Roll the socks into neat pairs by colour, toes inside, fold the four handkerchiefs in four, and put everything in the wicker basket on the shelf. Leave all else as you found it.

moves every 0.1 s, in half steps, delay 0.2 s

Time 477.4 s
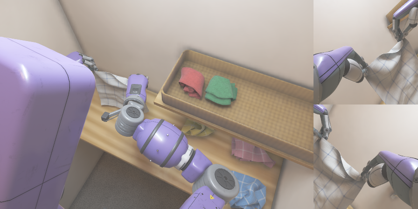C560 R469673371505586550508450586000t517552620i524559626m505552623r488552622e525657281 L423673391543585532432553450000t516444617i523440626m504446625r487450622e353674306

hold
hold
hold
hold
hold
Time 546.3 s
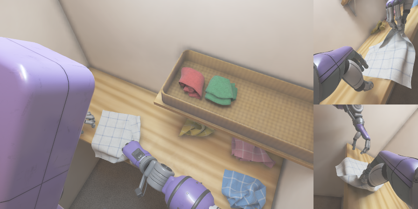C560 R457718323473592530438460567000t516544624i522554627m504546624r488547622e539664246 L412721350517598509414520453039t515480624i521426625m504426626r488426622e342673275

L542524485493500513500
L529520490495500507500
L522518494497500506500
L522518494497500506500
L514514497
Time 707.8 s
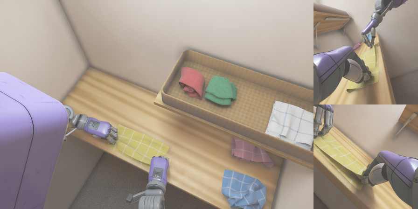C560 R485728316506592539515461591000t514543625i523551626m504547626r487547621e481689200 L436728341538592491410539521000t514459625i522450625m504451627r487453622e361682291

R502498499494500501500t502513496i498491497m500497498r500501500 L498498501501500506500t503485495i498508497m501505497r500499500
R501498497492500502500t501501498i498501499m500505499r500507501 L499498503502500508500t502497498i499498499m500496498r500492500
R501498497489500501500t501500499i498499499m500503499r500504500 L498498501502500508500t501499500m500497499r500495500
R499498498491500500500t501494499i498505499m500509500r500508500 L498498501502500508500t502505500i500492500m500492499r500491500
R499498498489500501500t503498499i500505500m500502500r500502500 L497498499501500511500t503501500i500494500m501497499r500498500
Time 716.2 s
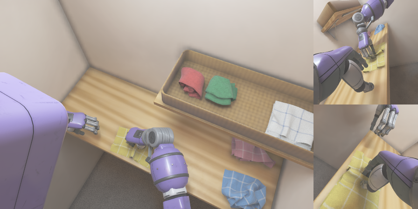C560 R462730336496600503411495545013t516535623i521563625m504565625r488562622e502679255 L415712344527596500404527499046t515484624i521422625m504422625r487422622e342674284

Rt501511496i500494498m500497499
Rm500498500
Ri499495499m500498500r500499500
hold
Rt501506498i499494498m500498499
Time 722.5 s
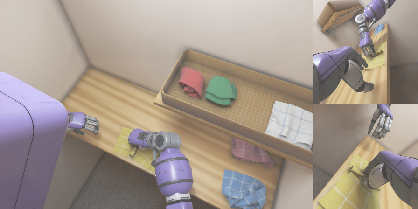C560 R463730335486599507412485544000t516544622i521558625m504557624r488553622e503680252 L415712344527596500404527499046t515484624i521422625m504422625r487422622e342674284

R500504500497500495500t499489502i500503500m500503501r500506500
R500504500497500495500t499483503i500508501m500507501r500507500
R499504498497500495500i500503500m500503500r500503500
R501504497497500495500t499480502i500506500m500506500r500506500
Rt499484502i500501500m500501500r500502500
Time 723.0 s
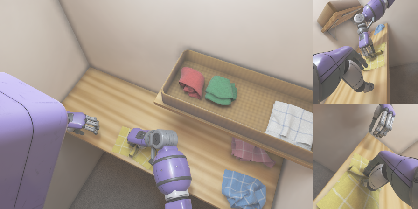C560 R462730336491599505411489545008t515538623i521561625m504561625r488562622e503680254 L415712344527596500404527499046t515484624i521422625m504422625r487422622e342674284

R502508499498500497500t500480501i500506500m500506500r500506500
R502508499498500497500t500486501i500503500m500503500r500503500
R502508499498500497500t500483500i500506500m500507500r500506500
R503508498498500497500i500503500m500503500r500503500
R503508498498500497500t501486500i500506500m500506500r500506500
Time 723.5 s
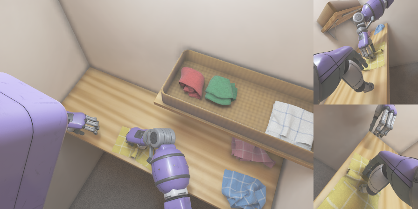C560 R462730336494600503411493545033t515521624i521569625m504569625r488569622e503679255 L415712344527596500404527499046t515484624i521422625m504422625r487422622e342674284

hold
Rt501490500i500505500m500505500r500505500
R501508497499500498500i500505500m500505500r500505500
Ri500505500r500505500
Rt501494500i500505500m500505500r500506500
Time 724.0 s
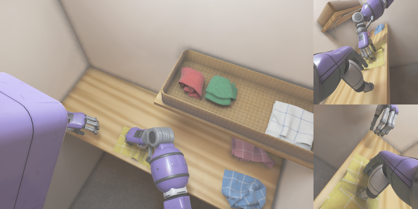C560 R462730336496600502411496545051t515509624i521575625m504575625r488576622e503679255 L415712344527596500404527499046t515484624i521422625m504422625r487422622e342674284

R503506498t501496500i500504500r500504500
Rt501495500i500505500m500505500r500505500
R503506498499500498500t501497500r500503500
Rt501498500
Rt501500500
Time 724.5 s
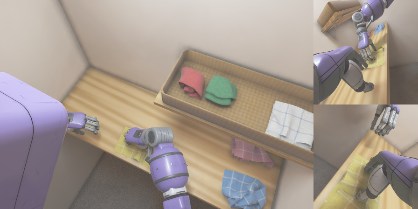C560 R462730335498600502411497545064t515504624i521583625m504583625r488584622e503679255 L415712344527596500404527499046t515484624i521422625m504422625r487422622e342674284

Rt500506501i500497500m500498500r500496500
Rt500514501i500493500m500496500r500493500
Rt500520499i500489499m500494499
Rt501517499i500492499r500495500
Rt501511499m500495499r500494500
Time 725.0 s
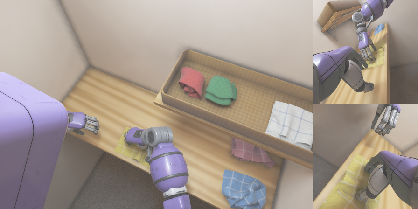C560 R463730335499600502411498545061t515506624i521582625m504582625r488582622e503679255 L415712344527596500404527499046t515484624i521422625m504422625r487422622e342674284

Rt500504500i500497500m500495500r500492500
Rt500500501m500495500r500493500
R500504500 L503500501500502500500t500499500i500502500m500502500r500501500
R502496499500500504500t500498501i500502501m500501501r500501500 L519506501499506507500t501494500m500501500
R503488498502500508500t500497500i500504501m500503501r500505500 L538514502502512515500t500498500m500502500r500503500
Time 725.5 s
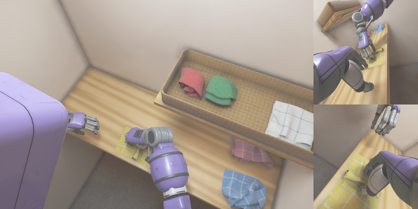C560 R463730335499600502410498545038t515520624i521572625m504574625r488570622e503679256 L415712344527596500404527499046t515484624i521422625m504422625r487422622e342674284

R503480498505500509500t500494500i500508501m500507501r500510500 L550518499502514520500t500497500i500501500
R505478497505500509500t500498500i500503500m500502500r500505500 L550518499502514520500t500492499i500505500m500503500r500503500
R512486489t500498500i500502500m500502500r500504500 L547518494500512516500t500501500i500500501m500499500
R520496479502500503500t500502500i500499500m500499500r500498500 L545520491501512513500t500495499i500503500m500502500r500502500
R527502475502500503500t500507500i500497500m500498500 L543520487502510512500t500502500m500502500
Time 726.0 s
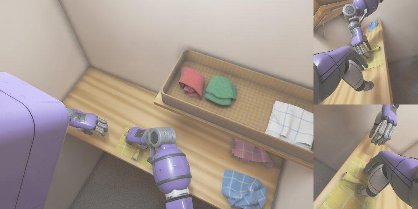C560 R463727335493600504411492544047t515516624i521578626m504578626r488578622e504679254 L423715344515599499401515508039t515479624i521425625m504425625r487425622e348675292

R527502475t500503500m500497500 L543520487502510512500t500497500i500504499m500501500r500502500
R527502475500500504500t500503500m500498500r500497500 L542520488502510512500t501491499i500506499m500502500
R526502474500500504500t500508498i500494499m500496499r500495500 L542522488501510511500t500499500i500502500m500503500r500502500
R527502475502500503500t500503500i500496500m500496500r500496500 L542522488501510511500t500498500i500502500m500502500
R525502475502500503500t500504500i500497500m500498500r500495500 L542522488501508511500t499504501i500499501
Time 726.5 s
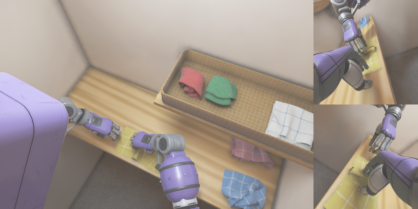C560 R470726329490599505411488544040t515520624i521575625m504575625r488575622e510680245 L435721341502600500402502518029t516473624i521431625m504427625r487428622e359678299

R518506483t500498501m500499500r500499500 L527520491502506508500m500501500
R509510492t500502500i500498500m500499500r500496500 L511520496
R502512499t500507498i500495499m500497499r500496500 L503520498
R500512500t500499500i500499500m500498500r500501500 L502520499t500501500
R502512499t500498500r500502500 L502520499
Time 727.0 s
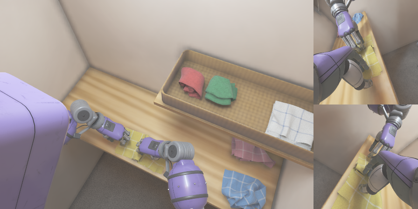C560 R474727324488599507411486544031t515525624i521570625m504572625r488569622e512680241 L442726339496600501403496523030t515476624i521430626m504429625r487429622e365680300

R503512498 L502518499
L502512499
Rt500498501
Li500499500
Li500498500
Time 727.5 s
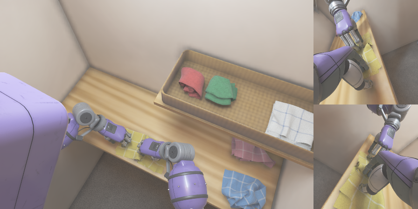C560 R475729324488599507411486544029t515525624i521570625m504570625r488570622e511681241 L442730339497600501403496523030t515476624i521432625m504430625r487429622e366680299

R509504495t500497501
R517506493
R522504490t500496501 Li500498500m500500501
R524504489t499494501
R524504489 Li500497501
R524504489t499493501
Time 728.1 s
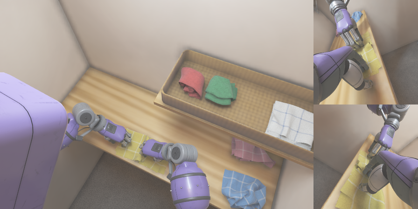C560 R477729323488599507411486544028t515527624i521570625m504570625r488570622e513680240 L442730339497600501403497523031t515476624i521431625m504430625r487429622e366680299

R524504489
R524504489t500493500
R522506490t500493500
R523502492t500491500i500502500m500501500r500502500 L497502499500498500500t500501500i500497500m500498500r500499500
R514492497499500498500 L487486501499498498500
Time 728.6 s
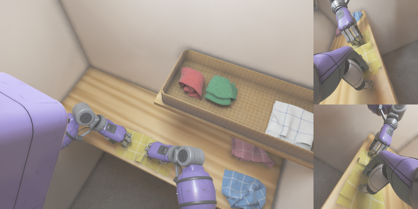C560 R483729320488599507411486544031t515524624i521570625m504570625r488570622e516679237 L442730339497600501403497523031t515476624i521430625m504430625r487429622e366680299

R504478503498500497500t500490501i500503500m500503500r500503500 L474466503499496494500t500502500i500496500m500497500r500498500
R494466506498500497500t500496500 L468452504500496491500i500499500
R492466507497500495500t500503500 L467454503497496490500m500499500
R496478505t500505500 L479472500i500501500
Rt500505500 L491490500499498498500i500501500m500501500
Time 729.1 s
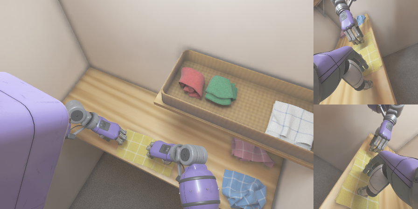C560 R484725320490599505411489544043t515515624i521573625m504573625r488573622e517678237 L437723339501600500402501521036t515478624i521427626m504427626r487427622e361679298

L500500500
hold
R497500502t500498500i500503500m500502500r500503500 L498500501499500498500t500502500i500499500m500499500r500499500
R487500514499498498500 L485492502499494494500
R474500526497494495500t500497500m500503500 L468484504499488487500t500502500i500498500m500497500r500498500
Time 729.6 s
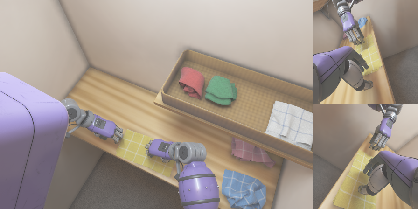C560 R484723321491600505411490544038t515520624i521573625m504573625r488573622e518677238 L436721339503600500402503520035t515478624i521428625m504428625r487427622e357678298

R467500535496492493500t500496500i500503500m500504500r500503500 L460480506499486482500t500502500i500498500e463496466
R466502533496494493500t500498500i500502500m500503500 L460482506497486483500i500498500m500498500r500498500
R471508526499494494500t500497500i500503500m500503500r500503500 L462480505497486483500t500502500i500498500m500498500r500498500
R474514515499494494500 L462480505498484485500t500502500i500498500r500498500
R477516508499496494500t500497500i500502500m500502500r500503500 L461480504499486482500t501503500i500498500m500498500r500497500
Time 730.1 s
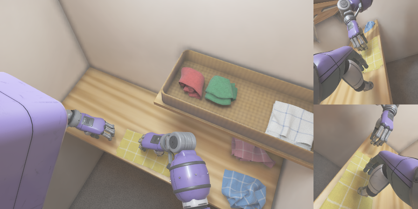C560 R477723328496600502408496540047t515516624i521578625m504578625r487578622e513677248 L427716340517599499402517508041t514481624i521425626m504425626r487424622e348676290

R477516508497496495500r500502500 L462480505500486484500m500498500
R487516505i500501500 L474488503499492489500i500499500
R495516503 Lt500501500
R500516500
R500514500
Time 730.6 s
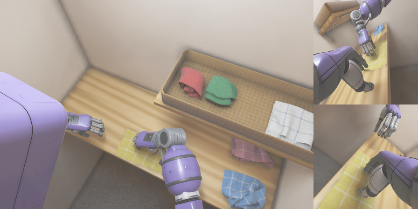C560 R473727330500600500407500537051t514513624i521580625m504580625r487581622e510677252 L420712341528596500404528499046t515484624i521423626m504422626r487422622e343675284

R500514500
R500514500
hold
R502506499t500502500i500498500m500498500r500498500
R503506498t501508500i500496500r500494500
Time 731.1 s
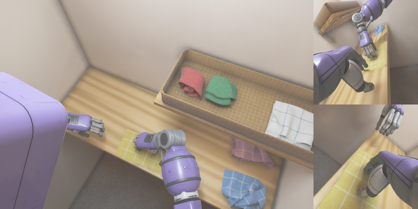C560 R473730330500600500407499537052t515513624i521580625m504580625r487581622e509677252 L420712341528596500404528499047t515484624i521423626m504422626r487422622e343675284

R505506497t501516498i500492499m500496499
R507506496t502522496i499489498m500494499r500495500
R507506496t501520496i499489498m500493499r500496500
R509504495t501514497i500491499m500493500r500495500
R509502495t500508499i500493500m500494500r500494500
R507502496t500503500i500495500m500495500r500494500
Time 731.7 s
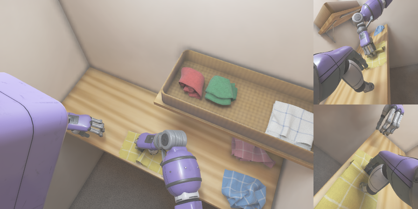C560 R474730329499600500407499537021t516534621i520568624m504573624r487573622e510678251 L420712341528596500404528499047t515484624i521423626m504422626r487422622e343675284

R508502498t500500501m500496500r500494500
R508502498t500497501r500494500
R510502497t499496502i500500501m500498501
R509502495t499496502r500497500
R507502496t499496502i500501501r500498500
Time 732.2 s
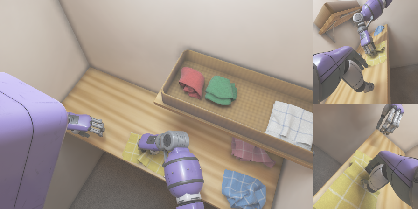C560 R475730329499600500407499537011t516538621i520562624m504566624r487565622e511677251 L420712341528596500404528499047t515484624i521423626m504422626r487422622e343675284

R505504497m500499500r500497500
hold
Rt500497500
Rt500497501
Rt500497501
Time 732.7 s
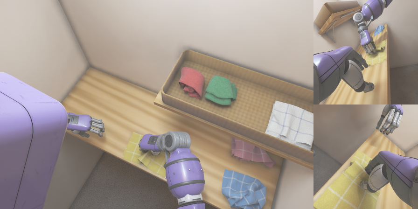C560 R476730328499600501407499537015t515534623i520563625m504565625r487560622e511677250 L420712341528596500404528499047t515484624i521423626m504422626r487422622e343675284

R506504499t500497501m500499501r500501500
R508504498t500499501r500503500
R508504498m500501500r500501500
R507504496t500507498i500496499m500499499r500499500
R507506496t501513496i500492498m500496499
R508504498t501513496i500492498m500495499
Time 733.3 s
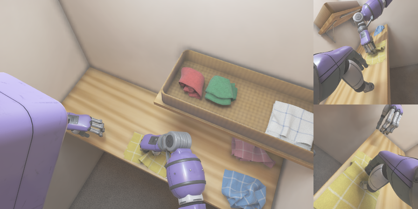C560 R477730328499600500407499537014t515535623i520563625m504565625r487561622e512677250 L420712341528596500404528499047t515484624i521423626m504422626r487422622e343675284

R508504498
R508502498t501506498i500496499m500498500r500498500
Rt501506498i500495499m500498500
Rr500498500
Ri500494499m500498500
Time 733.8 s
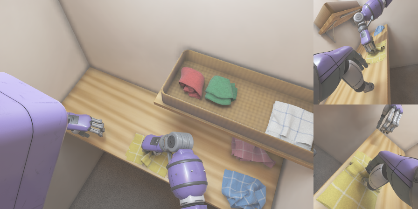C560 R479730328499600500407499537001t516544621i521559624m504560624r487559622e512677249 L420712341528596500404528499047t515484624i521423626m504422626r487422622e343675284

Rt501506498m500498500r500498500
Rt501507498i500493498
R503502498m500498500r500498500
Rt501508497
R502500499i499492497m500498499r500499500
R502498499r500499500
R502496499
R500496500
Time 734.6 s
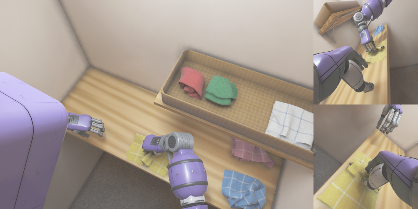C560 R479730327499600500407499537000t516544621i521558625m504558624r487556622e512677249 L420712341528596500404528499047t515484624i521423626m504422626r487422622e343675284

hold
R500498500
hold
hold
R500488500501502502500
R500474500501504502500
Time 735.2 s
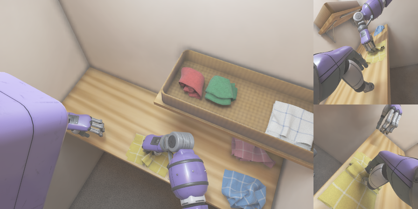C560 R479729327499600500407499537000t516545621i521558625m504557623r488555622e513677249 L420712341528596500404528499047t515484624i521423626m504422626r487422622e343675284

R500468500502504503500
R499468498502506503500
R499464494502508503500
R501458490502512503500
R502456487503516505500
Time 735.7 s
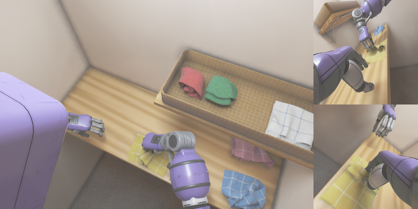C560 R479724327498600502408497540000t516545621i521558625m504557623r488555622e514676248 L420712341528596500404528499047t515484624i521423626m504422626r487422622e343675284

R501458486501516506500
R502456487501516506500
R502456487502516503500
R506458485505520504500
R507460484506526506500
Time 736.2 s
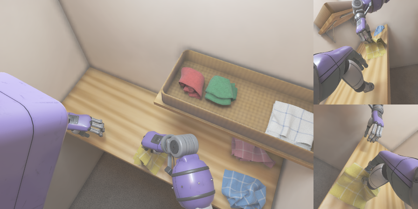C560 R479712324494600504414493551000t516545621i521558625m504557623r488555622e518676242 L420712341528596500404528499047t515484624i521423626m504422626r487422622e343675284

R509462483506530506500
R512462484506530506500
R512460484506530506500
R510460485507530508500
R510460485507532508500
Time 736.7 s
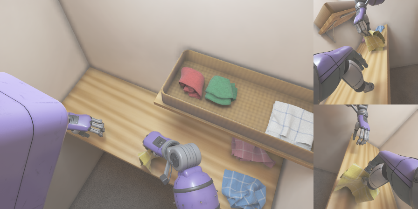C560 R481702321491599510429486569000t516545621i521558624m504557623r488555622e520677232 L420712341528596500404528499047t515484624i521423626m504422626r487422622e343675284

R510466485506528506500
R506478490504518503500
hold
hold
R500500500
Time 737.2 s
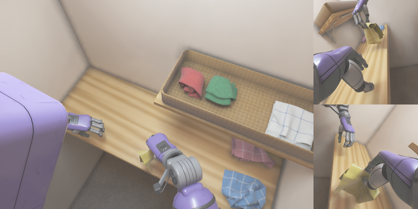C560 R484693317490598518448479583000t516545621i521558624m504557623r488555622e520678223 L420712341528596500404528499047t515484624i521423626m504422626r487422622e343675284

hold
hold
hold
hold
hold
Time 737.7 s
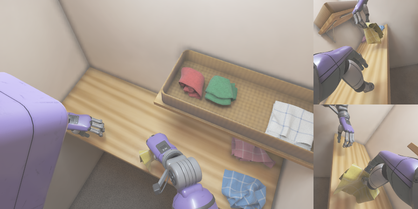C560 R484693317490598518448479583000t516545621i521558624m504557623r488555622e520678224 L420712341528596500404528499047t515484624i521423626m504422626r487422622e343675284

hold
hold
hold
hold
hold
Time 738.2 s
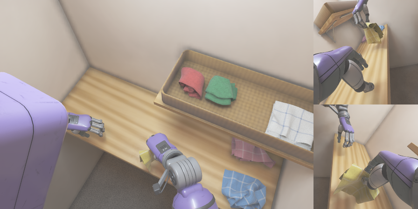C560 R484693317490598518448479583000t516545621i521558624m504557623r488555622e520678224 L420712341528596500404528499047t515484624i521423626m504422626r487422622e343675284

hold
hold
Re494506501
Re474518503
Re453532506
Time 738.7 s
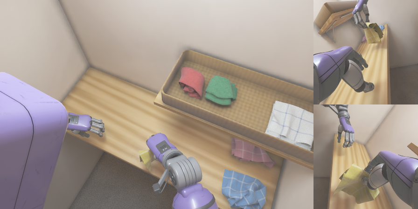C560 R484693317490598518448479583000t516545621i521558624m504557623r488555622e520678224 L420712341528596500404528499047t515484624i521423626m504422626r487422622e343675284

Re439536509
Re432534513
Re433530515
Re451520511
hold
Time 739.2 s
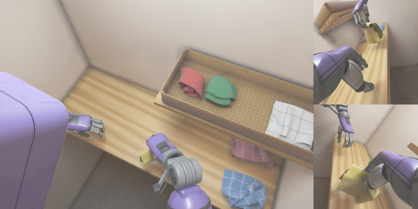C560 R484693317489598518448479583000t516545621i521558624m504557623r488555622e505686226 L420712341528596500404528499047t515484624i521423626m504422626r487422622e343675284

hold
hold
hold
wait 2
R532478491506512503500
R561456482513526507500
